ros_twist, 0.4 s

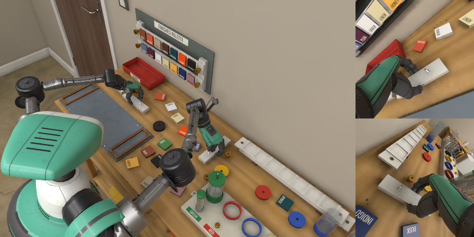R 649 -123 28, -1 0 -100, 3 -100 0, 35, tips 15 22 124, 24 72 125, 6 72 125, -10 43 56, -22 42 51. L 579 357 27, -1 -1 -100, -100 -5 1, 35, tips 15 -23 124, 24 -72 125, 7 -72 125, -10 -43 56, -22 -42 51. Base. Camera 29 -589 1042, 45 51 -73, 74 -67 -1

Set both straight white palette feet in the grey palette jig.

right_twist: {linear: {x: -0.074, y: 0.087, z: 0.060}, angular: {x: -0.01, y: -0.01, z: 1.00}}
right_gripper: {position: 0.019}
right_thumb: {thumb_x: 0.000, thumb_y: 0.000, thumb_z: 0.000}
right_index: {index_x: 0.000, index_y: 0.000, index_z: 0.000}
right_middle: {middle_x: 0.000, middle_y: 0.000, middle_z: 0.000}
right_ring: {ring_x: 0.000, ring_y: 0.000, ring_z: 0.000}
right_little: {little_x: 0.000, little_y: 0.000, little_z: 0.000}
left_twist: {linear: {x: -0.085, y: 0.124, z: 0.063}, angular: {x: 0.00, y: 0.00, z: 0.75}}
left_gripper: {position: 0.019}
left_thumb: {thumb_x: 0.000, thumb_y: -0.002, thumb_z: -0.002}
left_index: {index_x: -0.002, index_y: 0.003, index_z: -0.001}
left_middle: {middle_x: -0.001, middle_y: 0.003, middle_z: 0.000}
left_ring: {ring_x: 0.000, ring_y: 0.000, ring_z: 0.000}
left_little: {little_x: 0.000, little_y: 0.000, little_z: 0.000}
cmd_vel: {linear: {x: 0.000, y: 0.000}, angular: {z: 0.000}}
